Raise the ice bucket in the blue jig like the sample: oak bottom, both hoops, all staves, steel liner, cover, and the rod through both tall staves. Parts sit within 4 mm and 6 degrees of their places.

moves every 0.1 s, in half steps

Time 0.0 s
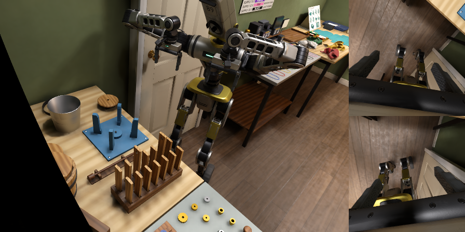C538 R511649534500600500410500543110e458611580 L569636479500600500410500543110e640594484

hold
R500494500 L500494500
R500480500e500482500 L500480500e500482500
R500464500e500464500 L500464500e500464500
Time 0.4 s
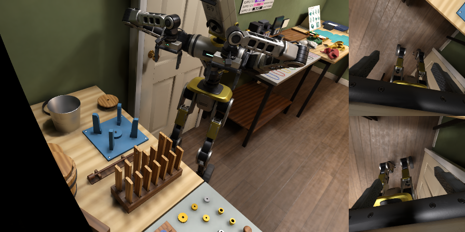C538 R511646534500600500410500543110e458610580 L569633479500600500410500543110e640592484

R500456500e500456500 L500456500e500456500
R500460500e500458500 L500460500e500458500
R500468500e500464500 L500468500e502464499
R500484500e498480501 Le501480497
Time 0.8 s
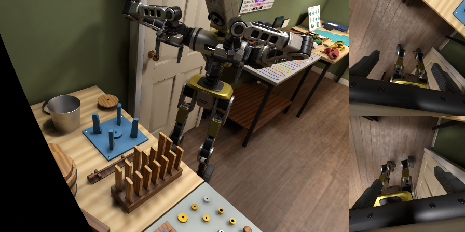C538 R511638534500600500410500543110e458601580 L569625479500600500410500543110e640583484

L500498500
hold
hold
hold
hold
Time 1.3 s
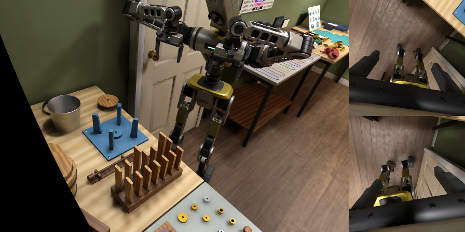C538 R511638534500600500410500543110e458600580 L569625479500600500410500543110e640583484

B508500506
B522500516
B538501527
B549502535
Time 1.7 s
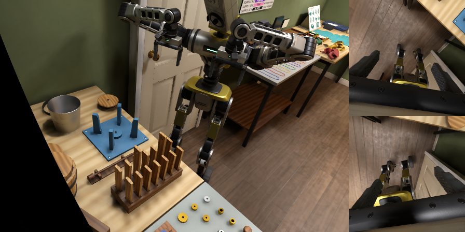C538 R509638520500600500407500538110e455600567 L570625468500600499407500538110e641583479

L501502496 B555502539
B554502538
B546501533
B534501524
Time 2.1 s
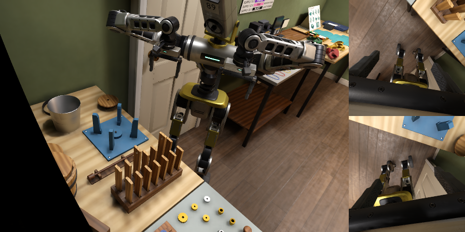C538 R508638491500600500404500528110e449600532 L574626447500600500404500527110e643583465

B518500513
B506500500
B503500486
L499498503 B509500473
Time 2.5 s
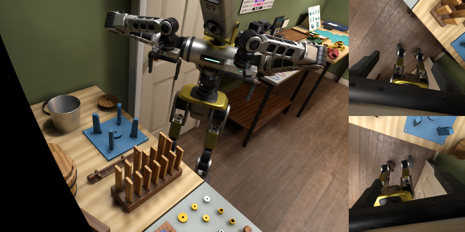C538 R506638490500600500404500529110e447600526 L572625444500600500404500529110e642583460

L496502495 B516499461
R497502497 B522499450
B526499440
L499498503 B528499433
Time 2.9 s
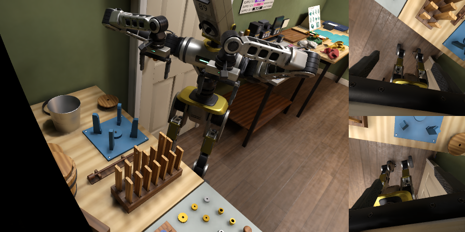C538 R495638491500600500410500544110e443600536 L552625436500600500410500544110e626583443

L498500501 B530498428
B532498424
R498500501 B532498424
B531498426
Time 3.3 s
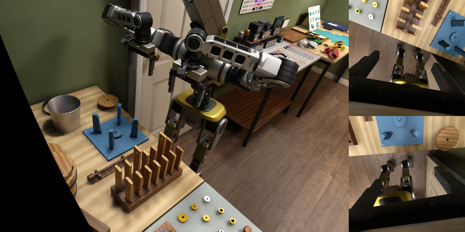C538 R479638497500600500422500563110e439600553 L523625430500600500422500563110e597583420

B529498430
B526498437
B522498446
B518499456
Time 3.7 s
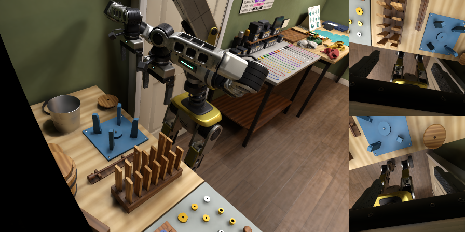C538 R468638505500600500435500576110e439600567 L499625431500600500435500576110e568583407

B513500468
R502500499 B508500481
L504500499
R502500499
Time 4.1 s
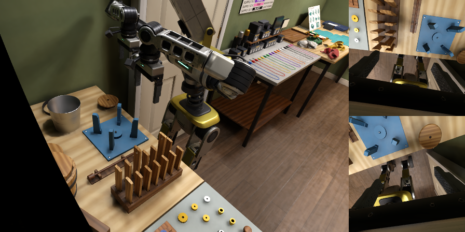C538 R465638507500600500438500579110e439600572 L493625431500600500438500579110e558583404

hold
hold
hold
hold
hold
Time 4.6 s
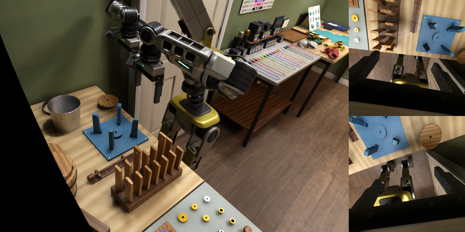C538 R466638507500600500438500579110e439600572 L493625431500600500438500579110e559583404

R487528511497524503500 L518498485500480500500
R470558523496550508500 L536494471500460500500
R460578531496568512500 L550492462500444500500
R455586535496576514500 L557492455500436500500
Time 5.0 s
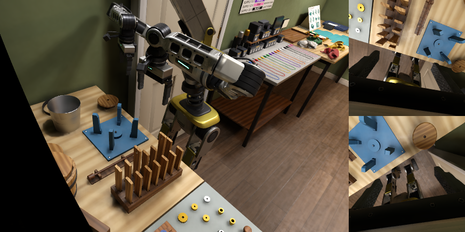C538 R461646510496600498459500591110e440606579 L498625427500600500424500565110e566583402

R452590540497582516500 L558492453500436500500e567504492
R451592542499584515500 L553492457500442500500e562504496
R451592542503582516500 L545494465502452499500e549506496
R453594541505582515500 L535496473501462497500
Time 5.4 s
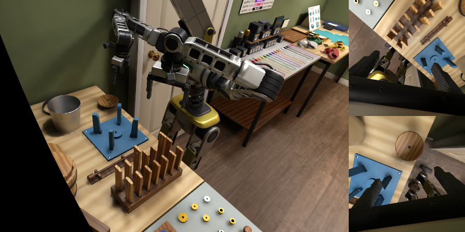C538 R449669519484599505526500597110e442616587 L511623418499600500402499521110e580585400

R454594543507584514500 L518498485499480498500
R454592545508584512500 L504498494
R455588543510580511500e492522490
R460584539511576509500e489516487 L500500500500500500500
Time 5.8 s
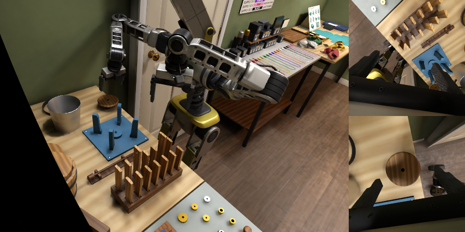C538 R439689528483596521577499564110e441622587 L514622416500600500401500512110e582585400

R467572534511564507500e490514484
R476558527508550506500
R486532515506530504500
hold
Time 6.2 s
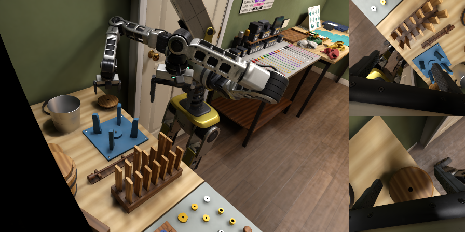C538 R434701534489594533595500531110e440625584 L514623416500600500401500512110e582585400

hold
hold
R502518499497498499500
R501538497
